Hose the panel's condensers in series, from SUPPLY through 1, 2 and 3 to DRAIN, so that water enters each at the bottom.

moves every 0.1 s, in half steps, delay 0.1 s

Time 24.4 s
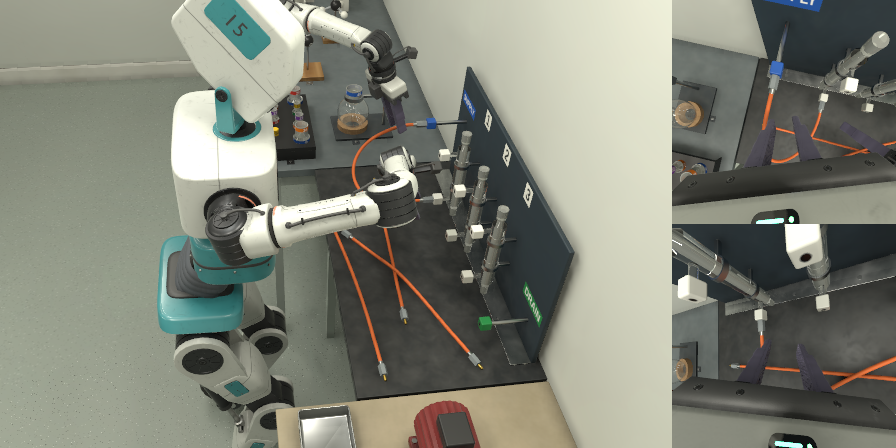C542 R559796599530586541493545411047e530710501 L548765646529595511548496412032e468702683

R502502434491520506500 L459510462499462502500
R505504436491520506500 L459512462499462502500
R508504439491520506500 L462514461499462502500
R508504439490520503500e494484481 L462514461500462503500
R511506438490522503500e493484482 L463514462500462503500
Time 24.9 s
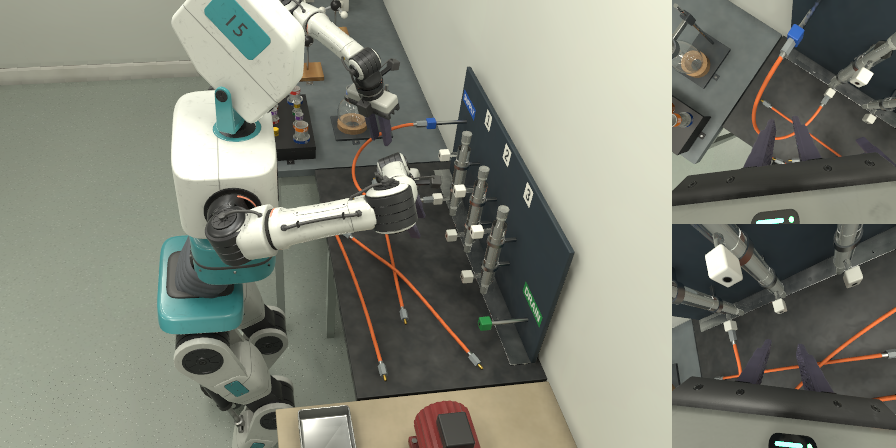C542 R559797580533590527472537411047e529706493 L535768634521595521578496437032e474698678

R513506440492522504500e494490481 L464518461499462502500e528478469
R513506440491520506500e496492479 L466518462500462500500
R512504441491520506500 L467520460500462500500
R513504440492520504500 L469522462499462502500
R514506441492520504500 L472524461499462502500
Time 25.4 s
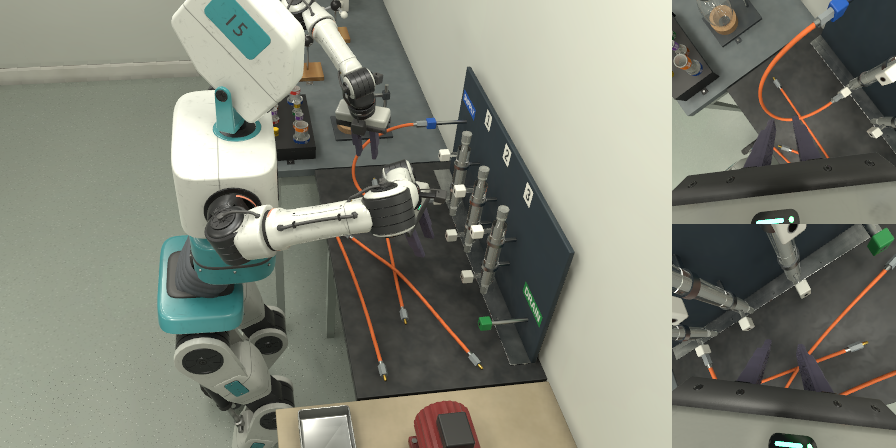C542 R562798565533593515456529415047e528703487 L526772624513595528594497465032e482692669

R514508441492520504500 L474526461499462502500
R514506441490520503500 L480532460499462502500
R516506439490522503500 L482534461499462502500
R516508439492522504500 L486538462500464500500
R516508439492520504500 L493540462500464500500e534508458
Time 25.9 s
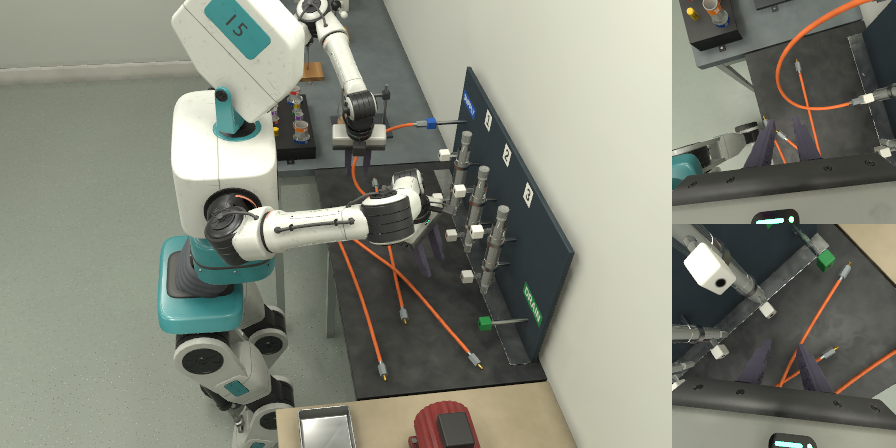C542 R566800547531595500437521425047e527703481 L519781613500595530600499504032e492692659

R517508438492520504500e497498488 L499544464499462502500e534514458
R516510435492520504500e497500488 L505548466500462500500
R518510436492520504500e501520476 L507552468500462500500
R518514433492520504500e502528471 L506554469500462500500
R518516429490522503500e500522477 L507558470498464499500
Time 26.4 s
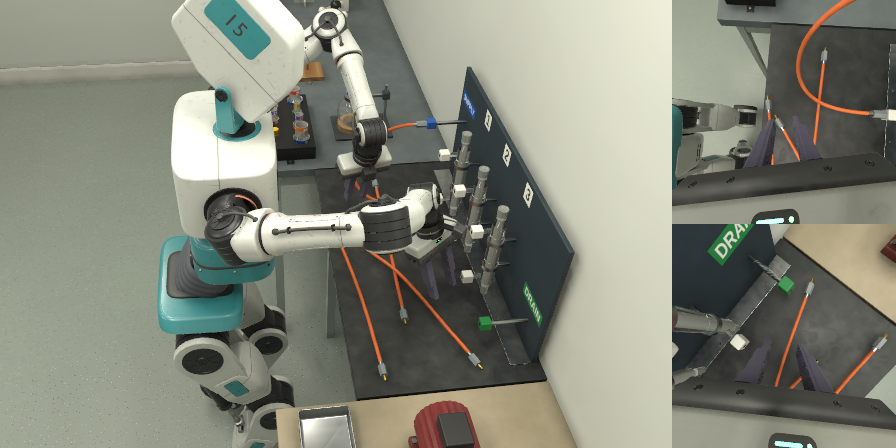C542 R570802531527596489425514436047e526705476 L518792604490595529594499535032e502697647

R519520432490520503500 L504560475498464499500
R519530442492518504500e505534486 L500560487499466502500
R516538452493516502500e507540488 L495556496500472500500
R512540467496510502500 L493548502500484500500
R509532484 L494534505498494499500
